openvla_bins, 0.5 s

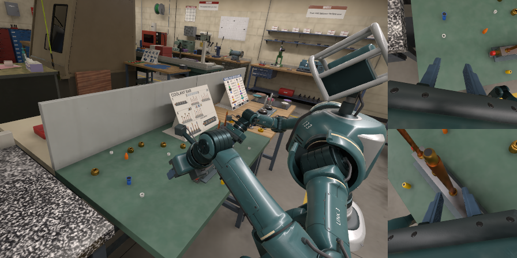R 140 95 1026, -65 76 4, -45 -42 79, 38. L -46 131 617, -45 47 76, 80 -17 58, 45. Base. Camera 586, 10 -90 -42

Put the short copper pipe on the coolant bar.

180 94 190 126 153 140 87 128 128 128 128 128 128 105 128 128 128
